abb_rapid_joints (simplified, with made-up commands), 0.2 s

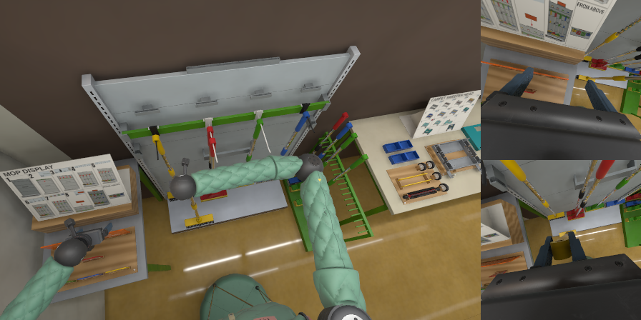R joints 79 19 -79 113 57 -101 90, 699 108 381, 42 -2 -91, -5 -100 0, 30. L joints 76 90 -89 129 60 -56 45, 622 505 290, 51 -2 -86, -5 -100 0, 102. Torso joints 859. Base. Camera 339 67 1355, 37 -20 -91, -28 -95 9
T_ROB_R: MoveAbsJ [78.9,19.3,-79.2,113.3,57.3,-101.5,90.3], v10, fine, tool0;
T_ROB_R: g_MoveTo 29.8;
T_ROB_L: MoveAbsJ [75.7,90.3,-89.4,128.6,59.6,-55.8,44.9], v10, fine, tool0;
T_ROB_L: g_MoveTo 101.9;
Set_torso [858.7];
Set_base [0.0,0.0,0.0];

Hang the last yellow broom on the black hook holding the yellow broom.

T_ROB_R: MoveAbsJ [79.4,14.4,-79.5,108.9,56.8,-101.5,90.5], v300, fine, tool0;
T_ROB_R: g_MoveTo 25.5;
T_ROB_L: MoveAbsJ [75.8,90.4,-89.3,128.7,59.6,-55.9,44.9], v10, fine, tool0;
T_ROB_L: g_MoveTo 102.4;
